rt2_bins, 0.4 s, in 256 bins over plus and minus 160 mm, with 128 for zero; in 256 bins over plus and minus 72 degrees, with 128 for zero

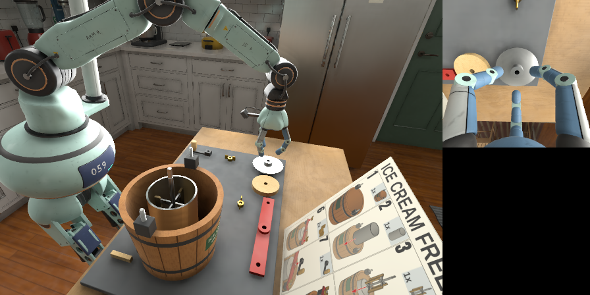R 589 201 86, -1 0 -100, 47 88 -1, 52, tips 0 -34 147, 30 17 146, -29 17 146. Base. Camera 616 -480 499, -23 82 -53, 96 28 2

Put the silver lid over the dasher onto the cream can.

0 129 128 126 128 128 128 164 128 130 128 126 127 128 130 127 128 128 128 128
